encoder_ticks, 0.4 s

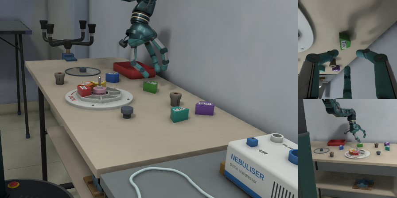R joints -22 23 57 -19 -98 -2, 518 94 78, 45 -10 -89, 78 53 34, 54, tips 0 -35 153, 30 17 152, -30 18 152. Torso joints 812. Base. Camera 666 -1003 338, -14 94 -31, 98 16 5
1803,2313,2692,1827,936,2021,54,0,-35,153,30,17,152,-30,18,152,812,0,0,2048

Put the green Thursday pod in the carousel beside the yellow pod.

1802,2318,2665,1828,956,2028,54,0,-36,153,31,17,152,-31,17,152,812,0,0,2048
